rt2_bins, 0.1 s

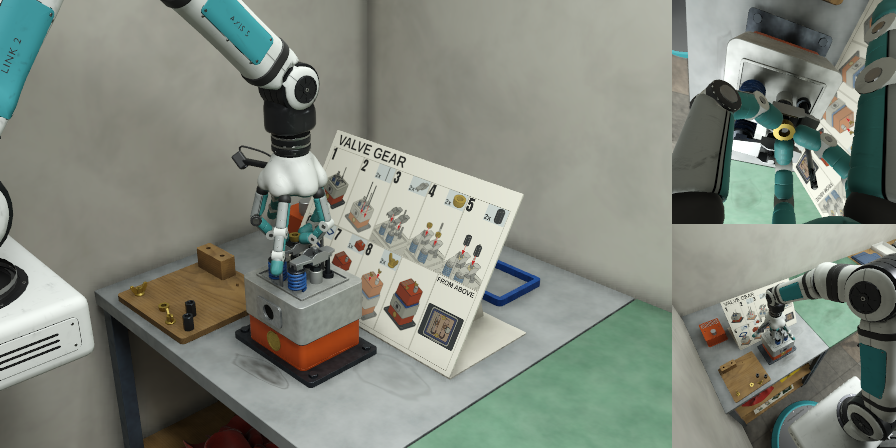R 561 18 179, 0 0 -100, 81 -58 0, 17, tips 0 -16 132, 100 -32 140, 10 13 133, -10 14 133, -100 -32 140. Base. Camera -161 -920 755, 59 69 -42, 75 -66 -1

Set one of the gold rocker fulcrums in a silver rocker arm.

0 128 128 128 128 128 128 223 128 127 128 128 128 128 129 130 128 127 130 128 128 128 128 128 128 128
